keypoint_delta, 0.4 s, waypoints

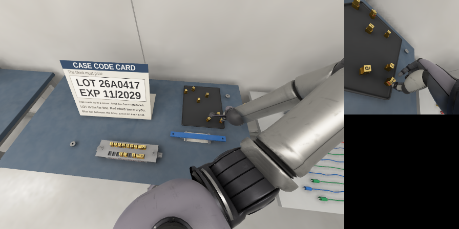R 276 587 326, 0 100 0, 45 0 89, 10, tips 12 23 105, 12 56 105, 5 36 62, -9 34 56. Base. Head -25 59. Camera 641, 0 86 51, 100 0 0

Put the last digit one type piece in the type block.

R498517501497500493502500501t500500500i500500500m500500500r501500500 B500500500
